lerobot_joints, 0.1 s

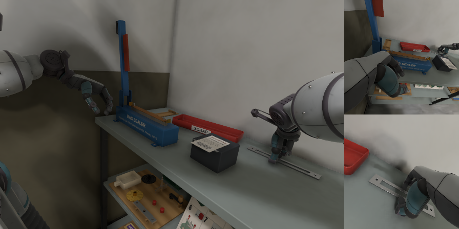R joints 66 51 -84 94 30 -48 67, 732 -266 -1, 4 3 -100, 100 -4 4, 16, tips 24 32 133, 26 82 135, 9 54 87. L joints -32 15 30 140 66 -66 18, 292 273 107, 6 -71 -70, -98 -19 11, 30, tips 21 -33 153, 30 -83 155, 6 -83 155. Torso joints 554. Base. Camera -27 -439 334, 68 68 -29, 72 -68 10
{"right_j1.pos": 66.4, "right_j2.pos": 51.0, "right_j3.pos": -83.5, "right_j4.pos": 93.7, "right_j5.pos": 30.2, "right_j6.pos": -48.4, "right_j7.pos": 67.2, "right_grip.pos": 14, "right_thumb_x.pos": 24.2, "right_thumb_y.pos": 31.7, "right_thumb_z.pos": 133.2, "right_index_x.pos": 25.6, "right_index_y.pos": 82.3, "right_index_z.pos": 135.5, "right_middle_x.pos": 8.9, "right_middle_y.pos": 54.2, "right_middle_z.pos": 87.5, "left_j1.pos": -32.0, "left_j2.pos": 14.6, "left_j3.pos": 30.2, "left_j4.pos": 140.0, "left_j5.pos": 66.1, "left_j6.pos": -65.6, "left_j7.pos": 18.2, "left_grip.pos": 25, "left_thumb_x.pos": 21.4, "left_thumb_y.pos": -32.6, "left_thumb_z.pos": 153.3, "left_index_x.pos": 29.7, "left_index_y.pos": -82.7, "left_index_z.pos": 154.6, "left_middle_x.pos": 5.7, "left_middle_y.pos": -83.4, "left_middle_z.pos": 154.6, "t1.pos": 554.0, "forward.pos": 0.0, "left.pos": 0.0, "turn_left.pos": 0.0}

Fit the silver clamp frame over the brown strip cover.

{"right_j1.pos": 66.3, "right_j2.pos": 50.9, "right_j3.pos": -83.5, "right_j4.pos": 93.5, "right_j5.pos": 29.9, "right_j6.pos": -48.2, "right_j7.pos": 67.3, "right_grip.pos": 1, "right_thumb_x.pos": 24.2, "right_thumb_y.pos": 33.7, "right_thumb_z.pos": 132.2, "right_index_x.pos": 26.7, "right_index_y.pos": 77.0, "right_index_z.pos": 134.2, "right_middle_x.pos": 8.9, "right_middle_y.pos": 54.2, "right_middle_z.pos": 83.5, "left_j1.pos": -31.9, "left_j2.pos": 14.6, "left_j3.pos": 30.2, "left_j4.pos": 140.0, "left_j5.pos": 66.1, "left_j6.pos": -65.6, "left_j7.pos": 18.3, "left_grip.pos": 26, "left_thumb_x.pos": 21.6, "left_thumb_y.pos": -32.7, "left_thumb_z.pos": 153.4, "left_index_x.pos": 29.7, "left_index_y.pos": -83.0, "left_index_z.pos": 154.6, "left_middle_x.pos": 5.7, "left_middle_y.pos": -83.4, "left_middle_z.pos": 154.7, "t1.pos": 553.7, "forward.pos": -0.1, "left.pos": 0.1, "turn_left.pos": 0.0}
